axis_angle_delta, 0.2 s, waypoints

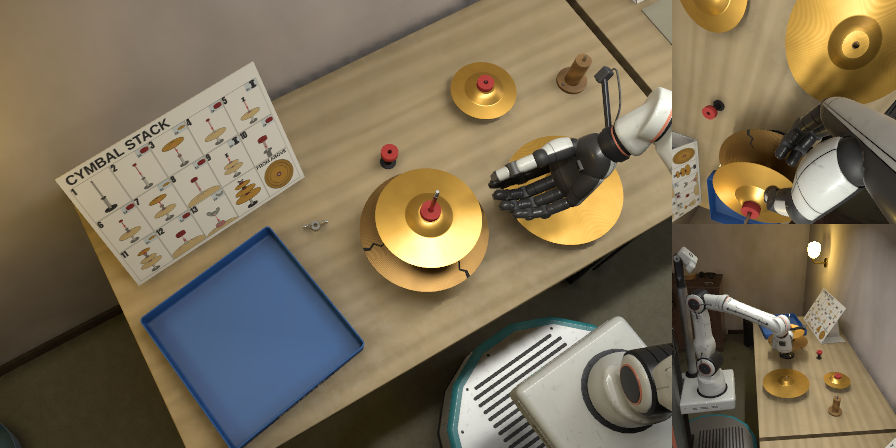R 508 47 210, 34 92 -21, -4 -21 -98, 42, tips 21 35 176, 30 98 178, 6 98 178, -18 99 173, -39 102 155. Camera 253 585 1335, 29 -20 -94, -55 -83 0

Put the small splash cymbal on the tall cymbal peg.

position: 0.7 1.9 -0.8; gripper: 4.2; thumb: 0.0 -0.1 0.0; index: 0.0 0.0 0.0; middle: 0.0 0.1 0.0; ring: 0.0 -0.1 0.0; little: 0.0 0.0 0.0
